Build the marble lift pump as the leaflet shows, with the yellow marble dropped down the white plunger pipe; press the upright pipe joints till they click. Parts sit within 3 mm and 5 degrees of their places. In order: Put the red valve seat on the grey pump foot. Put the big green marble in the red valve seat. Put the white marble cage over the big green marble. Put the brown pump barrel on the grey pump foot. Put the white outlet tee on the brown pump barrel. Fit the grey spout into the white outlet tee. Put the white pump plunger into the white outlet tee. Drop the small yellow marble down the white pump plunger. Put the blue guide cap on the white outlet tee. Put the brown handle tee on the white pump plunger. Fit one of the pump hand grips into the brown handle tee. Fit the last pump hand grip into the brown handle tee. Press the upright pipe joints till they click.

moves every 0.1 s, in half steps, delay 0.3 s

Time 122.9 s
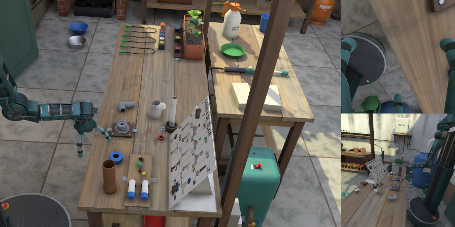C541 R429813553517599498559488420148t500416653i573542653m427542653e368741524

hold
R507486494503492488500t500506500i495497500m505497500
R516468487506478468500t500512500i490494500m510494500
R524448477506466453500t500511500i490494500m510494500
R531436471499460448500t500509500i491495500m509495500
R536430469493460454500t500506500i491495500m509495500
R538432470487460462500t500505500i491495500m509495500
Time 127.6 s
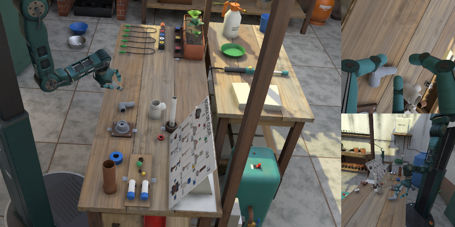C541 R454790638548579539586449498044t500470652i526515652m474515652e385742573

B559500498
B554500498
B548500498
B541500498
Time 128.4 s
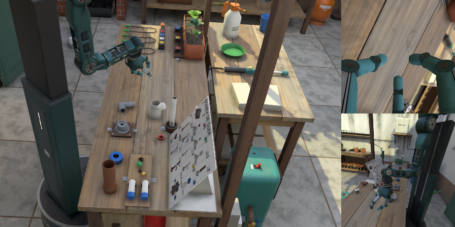C541 R488791671548579539586449497044t500470652i526515652m474515652e420742608

B503500492
B504500477
B509499458
B512499443
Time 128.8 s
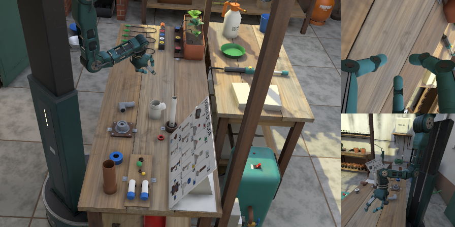C541 R492791674548579539586449497044t500470652i526515652m474515652e426742613

R506502500 B513499437
B513499438
B511499445
B508499459
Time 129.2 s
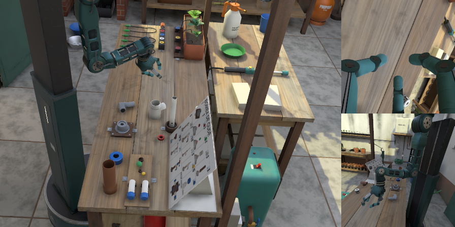C541 R504790665553579532585449486044t500470652i526515652m474515652e429742614

B504500478
R497500501
R499500504
hold
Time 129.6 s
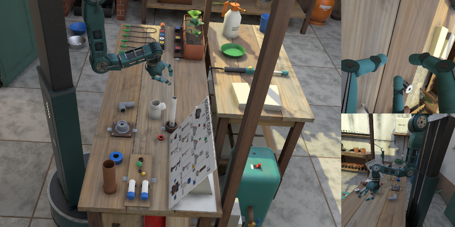C541 R516790653557579524582449474044t500470652i526515652m474515652e435742613

hold
hold
R499486465490482483500
R497474432479464466500
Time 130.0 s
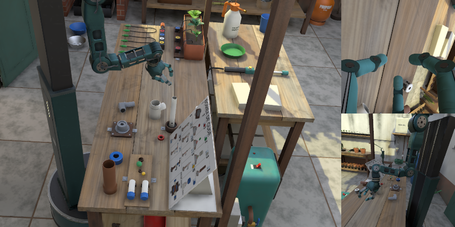C541 R516790654557579524582449474044t500470652i526515652m474515652e436742613

R493472411467450459500
R490474408458442460500
R491480410448436464500
R493486411439432469500
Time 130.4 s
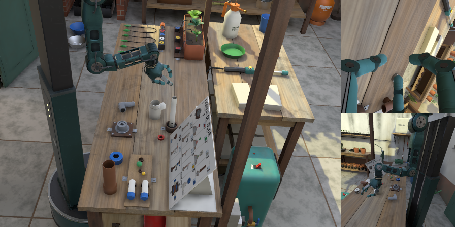C541 R516787645564572527576435493044t500470652i526515652m474515652e430742611

R494488412435432474500
R493492411434432478500
R488494411433432484500
R484498412434430489500
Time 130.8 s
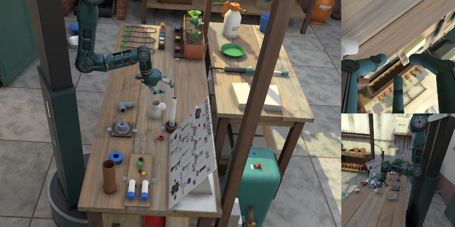C541 R514783626567567533548428550044t500469652i526515652m474515652e420741611

R481508413436430498500
R479518412437432507500
R483528409439434517500
R487538404441436524500
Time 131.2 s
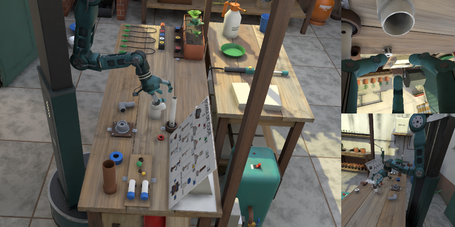C541 R511782608557576532504458591044t500469652i526515652m474515652e414740614

R497550400446438532500
R507558402453442537500
R515562413464450537500
R519560432473462535500
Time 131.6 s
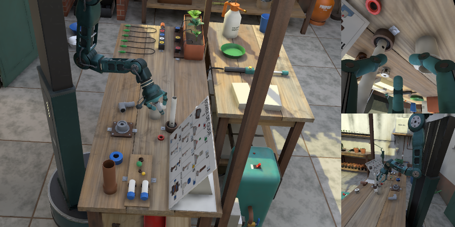C541 R507789588533593518461496592044t500469652i526515652m474515652e418740618

R516548455484474524500
R510532476492486514500
R501518492
hold
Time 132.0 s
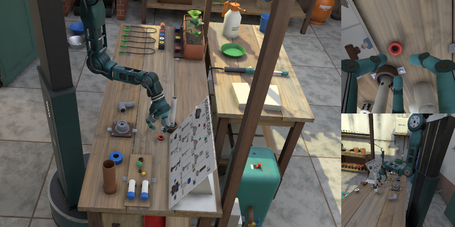C541 R509802571504600502433501574044t500469652i526515652m474515652e434742612

hold
hold
R503514499
R503530499500498500500
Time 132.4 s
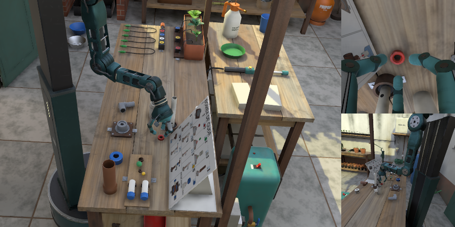C541 R510805569500600500430500572044t500469652i526515652m474515652e438742610

R503536499
R502532501t500503500i498499500m502499500
R502524501t500505500i496498500m504498500
R500514500t500505500
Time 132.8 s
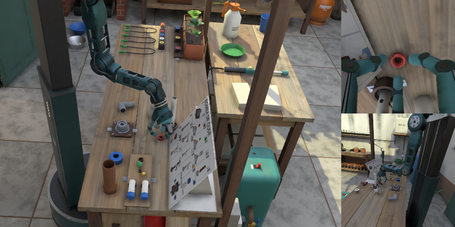C541 R510809569500600500430500571044t500469652i526515652m474515652e439742610

R500506500t500505500i496498500m504498500
Rt500505500i496498500m504498500
Rt500504500i496498500m504498500
Rt500502499i498499499m502499499
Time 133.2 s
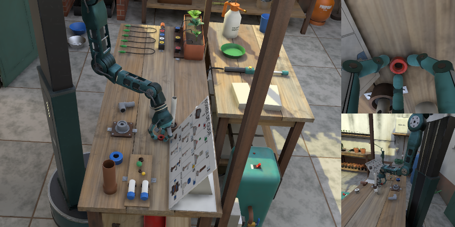C541 R510814569500600500430500571036t500474652i523513652m477513652e440742609

Rt500507497i491495496m509495496
Rt500513494i483490491m517490491
R498496499498502499500t500515493i480489489m520489489
R493480501498506495500m519489490
R484460502498514488500
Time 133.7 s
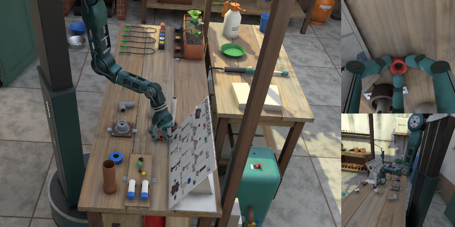C541 R510814569500600500430500571028t500479652i520511652m480511652e440742609

R464448505499530480500
R443444507498544473500
R424446513499558470500
R410452516503570471500
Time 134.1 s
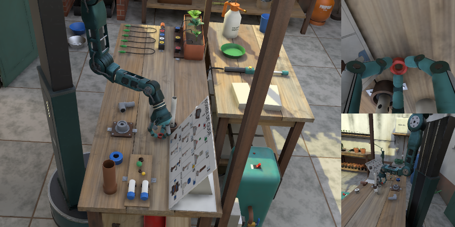C541 R509810569504600499433504574026t500480651i519511651m481511651e436742611

R400462518509578482500
R396472519513582494500
R398484519517582511500
R402494523520578521500
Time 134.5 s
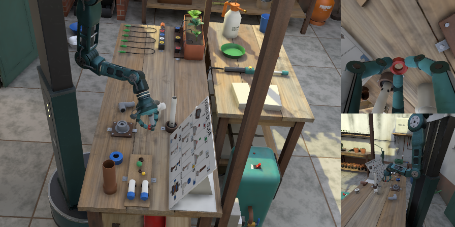C541 R495798571523597494469513594026t500480651i519511651m481511651e417740620

R419506526520566525500
R436514526517552526500
R458518518512532520500
R477518510506516511500
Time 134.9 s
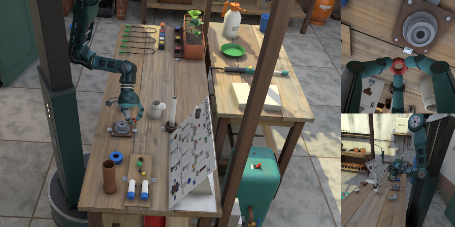C541 R473794575515599493526503597026t500480651i519511651m481511651e408738623

R490512504504506506500
hold
hold
R500506500
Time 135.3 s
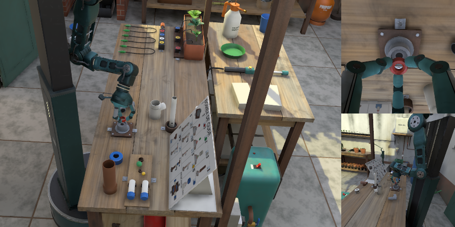C541 R463797579502600499550500587026t500480651i519511651m481511651e411738622

R500510500
R500514500
R501516498498502499500
R501516498
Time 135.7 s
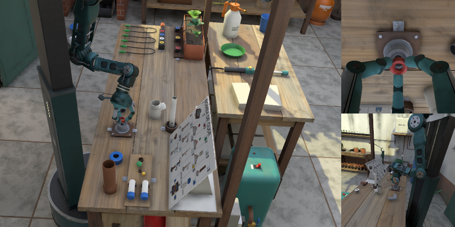C541 R463798580500600500550500586026t500480651i519511651m481511651e411738622

R500512500t500510496i486492493m514492493
R500508500t500504499i495497498m505497498
R500506500t500499500i501500500m499500500
Rt500499500
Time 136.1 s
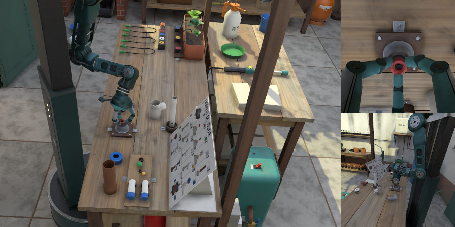C541 R463802579501600499551500586026t500480651i519511651m481511651e411738622

Rt500498500i501501500m499501500
Rt500498500i502501500m498501500
Rt500496500i503502500m497502500
Rt500497500i503502500
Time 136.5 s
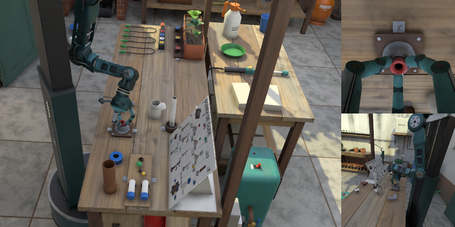C541 R463803579501600499551500586030t500478652i520512652m480512652e411739622

Rm499501500
R501498498499500497500t500501500i499499500m501499500
R505482487492500493500t500501500i499499500
R511464468482502486500t500499500m501500500
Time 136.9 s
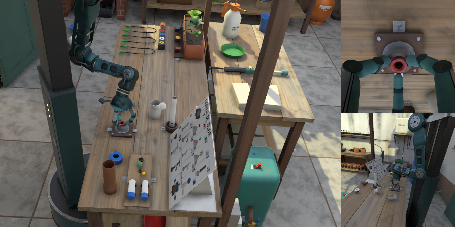C541 R463803579501600499551500586036t500474652i523513652m477513652e411739622

R521458442468504477500
R531464422461504469500m499500500
R540476406461504469500i501500501
R544486395467502476500
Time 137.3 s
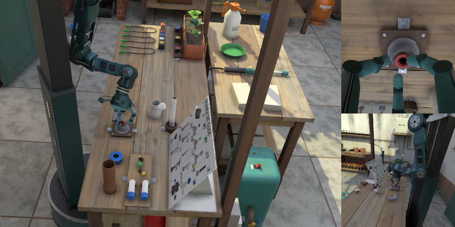C541 R464799576506600493552503586035t500475652i523513652m478513652e410738623

R548498386480502490500
R550508380495500502500
R553518377513498516500
R551524383529492529500
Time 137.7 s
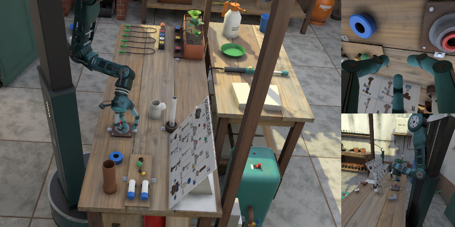C541 R472793557525591468555514582037t500473652i523513652m477513652e413738626

R544526401540488533500
R533526427541486532500
R520522456532490523500
R508516480518492514500
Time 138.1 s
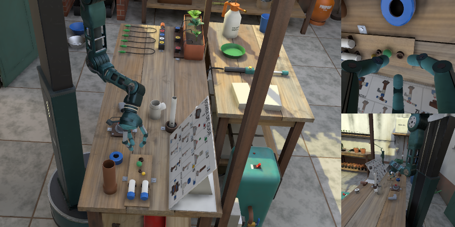C541 R483797532516595475552513584037t500473652i523513653m477513652e436742609

R500510496509496506500
R499504502
hold
hold
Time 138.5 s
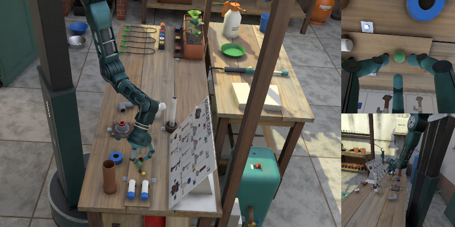C541 R487802522500600499544501590037t500473652i523513653m477513652e453736589

R502516501
R501532503
R501538503
R502534501t500502501i497498500m502499501
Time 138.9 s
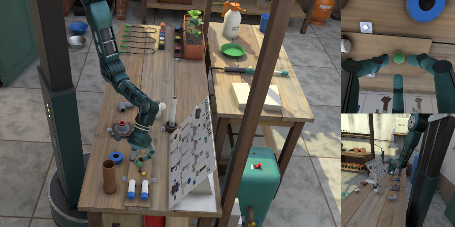C541 R487802522500600500543500590037t500473652i523513653m477513652e453736588

R500526500t500507501i495497500m503498501
R500516500t500505500m504498500
R500508500t500506500i495497500m505497500
Rt500504500i496498500m505497500
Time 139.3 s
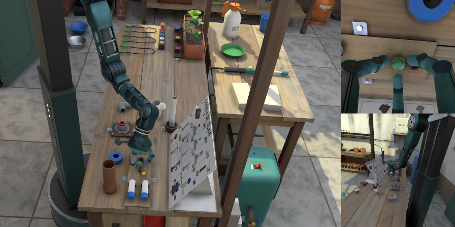C541 R487809522500600500543500590036t500474652i523513653m477513652e454735587

Rt500504498i496498498m504498498
Rt500508496i491495495m509495495
Rt500511495i487492493m513493493
hold
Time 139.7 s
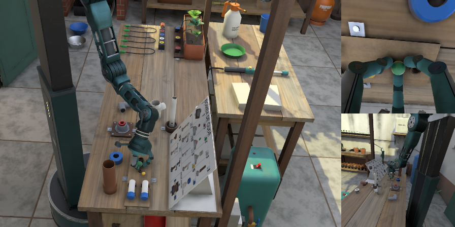C541 R487812522500600500543500590023t500481653i517510653m482510653e455735587

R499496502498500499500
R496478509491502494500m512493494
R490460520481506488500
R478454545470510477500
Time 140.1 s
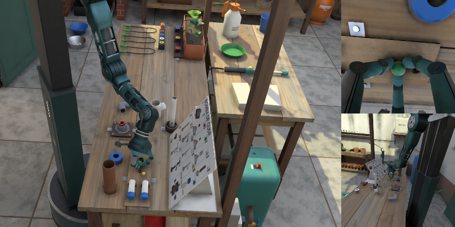C541 R487812522500600500543500590020t500483652i516509652m484509652e454735587

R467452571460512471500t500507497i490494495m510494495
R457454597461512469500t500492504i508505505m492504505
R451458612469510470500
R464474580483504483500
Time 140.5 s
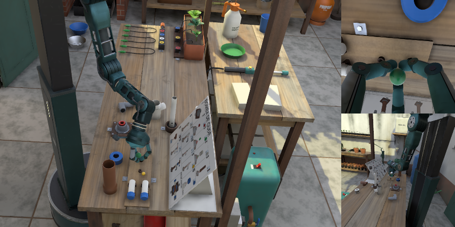C541 R486805526508599487547507588001t500490649i507504648m492504647e446740598

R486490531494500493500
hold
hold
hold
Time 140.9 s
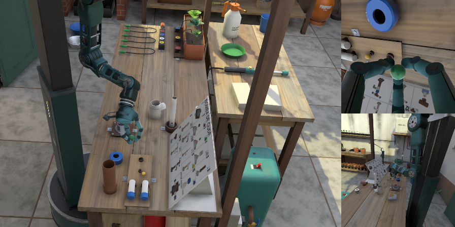C541 R477797545524591465555517582017t500483652i514508652m486508652e422741621

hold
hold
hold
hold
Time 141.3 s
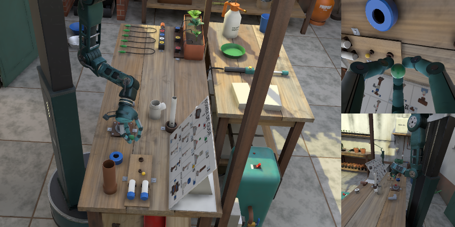C541 R477797545525590465555517582018t500483653i515509653m485509652e422741622

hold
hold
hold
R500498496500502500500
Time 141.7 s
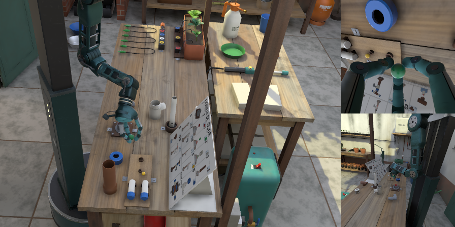C541 R477797545525590465555517582018t500483653i515509653m485509652e422741622

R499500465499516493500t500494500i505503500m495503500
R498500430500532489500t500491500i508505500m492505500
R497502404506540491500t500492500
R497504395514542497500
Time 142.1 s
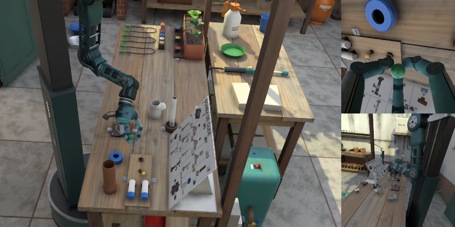C541 R477796545525590465555517582018t500483653i515509653m485509652e422741621

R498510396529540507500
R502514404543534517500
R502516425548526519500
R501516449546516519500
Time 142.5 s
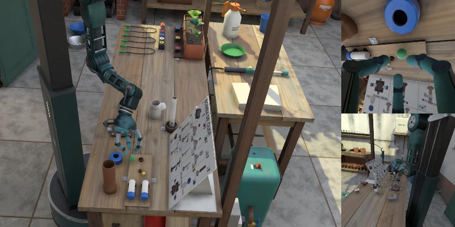C541 R477797527521591463575510565036t500474653i523513653m477513652e435742610

R500516474533508513500
R497512490518504509500
R497508501507502505500
R499502502
